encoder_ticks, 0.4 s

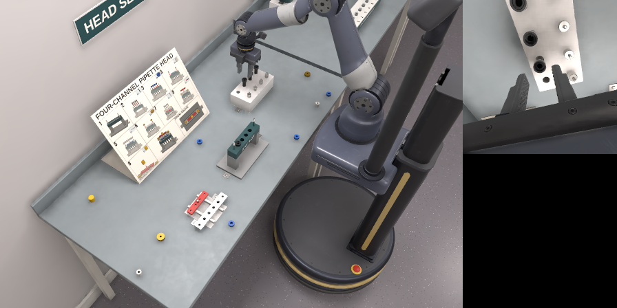R joints -3 40 81 0 59 -87, 542 27 132, 0 -1 -100, -100 -2 0, 36. Torso joints 549. Base. Camera -124 1115 1262, 34 -51 -79, -83 -56 1
2010,2497,2974,2044,2720,1054,36,549,0,0,2048

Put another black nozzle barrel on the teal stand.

2009,2506,2981,2043,2703,1056,36,549,0,0,2048
